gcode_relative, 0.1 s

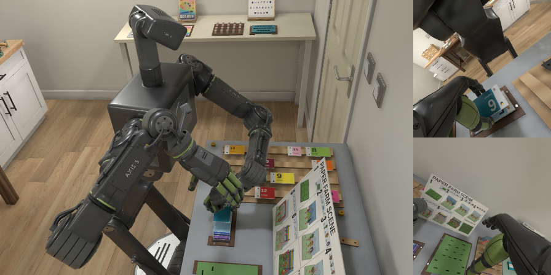R 302 -309 420, 0 0 -100, 100 0 0, 96, tips 15 -12 123, 21 106 124, 4 106 125, -13 107 122, -28 104 102. L 237 -72 67, -2 0 -100, 99 16 -2, 55, tips 16 -10 125, 24 -80 126, 7 -80 126, -10 -41 60, -22 -40 55. Base. Camera 506 -874 1069, -27 73 -63, 95 30 -7

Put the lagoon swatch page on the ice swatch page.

T2 G91 G1 X0.8 Y0.1 Z-0.8 A0.0 B0.0 C0.0 S40.3
